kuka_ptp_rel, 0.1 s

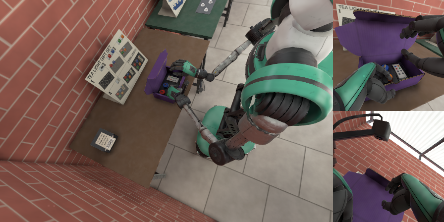R joints 14 25 -67 86 -99 -61 125, 470 -19 1001, 92 15 -35, 35 5 94, 26, tips 15 26 124, 21 67 125, 4 67 125, -12 68 122, -27 70 109. L joints 8 29 -43 91 33 -25 49, 432 23 885, 1 -67 -74, -100 -1 0, 26, tips 15 -26 125, 21 -67 125, 4 -67 125, -12 -68 122, -28 -70 110. Torso joints 446. Base. Camera 162 478 1784, 28 -28 -92, -90 -42 -14

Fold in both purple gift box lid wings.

R: PTP_REL {A1 -0.28, A2 0.69, A3 0.18, A4 1.10, A5 0.57, A6 0.52, A7 -0.22}
L: PTP_REL {A1 -0.14, A2 0.13, A3 0.26, A4 0.65, A5 -0.18, A6 -0.50, A7 0.22}
L: GRIP(26.6)
